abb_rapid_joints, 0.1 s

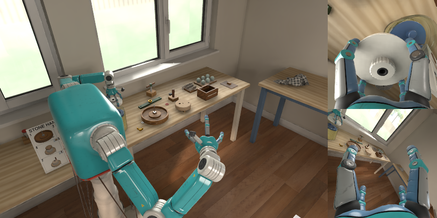R joints 7 46 47 112 -64 86 -120, 369 -429 502, 59 80 -11, 80 -60 -7, 126, tips 0 -73 123, 72 0 123, 0 72 123, -72 0 123. L joints -4 77 -1 114 76 -90 118, 317 506 214, 0 0 -100, 10 -99 0, 122, tips 0 68 124, 67 0 124, 0 -67 124, -68 0 123. Torso joints 564. Base. Camera -152 -952 1103, 45 71 -55, 83 -55 -4
T_ROB_R: MoveAbsJ [7.2,45.9,47.3,111.5,-64.3,85.6,-119.6], vmax, fine, tool0;
T_ROB_R: g_MoveTo 126.1;
T_ROB_R: Set_thumb [0.0,-72.6,123.2];
T_ROB_R: Set_index [72.4,0.0,123.3];
T_ROB_R: Set_middle [0.0,72.4,123.3];
T_ROB_R: Set_ring [-72.4,0.0,123.3];
T_ROB_L: MoveAbsJ [-3.9,77.3,-0.9,113.5,76.4,-90.4,117.9], vmax, fine, tool0;
T_ROB_L: g_MoveTo 122.0;
T_ROB_L: Set_thumb [0.0,68.3,123.8];
T_ROB_L: Set_index [66.9,0.0,123.6];
T_ROB_L: Set_middle [0.0,-67.1,123.7];
T_ROB_L: Set_ring [-67.7,0.0,123.4];
Set_torso [563.6];
Set_base [0.0,0.0,0.0];

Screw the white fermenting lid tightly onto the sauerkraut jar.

T_ROB_R: Set_thumb [0.0,-72.5,123.2];
T_ROB_L: MoveAbsJ [-2.3,75.2,-4.1,119.8,73.9,-91.4,125.1], vmax, fine, tool0;
T_ROB_L: g_MoveTo 107.5;
T_ROB_L: Set_thumb [0.0,52.0,126.8];
T_ROB_L: Set_index [28.9,-2.0,124.6];
T_ROB_L: Set_middle [-1.0,-30.1,125.7];
T_ROB_L: Set_ring [-29.7,-2.0,125.5];
Set_base [-0.1,0.0,0.0];
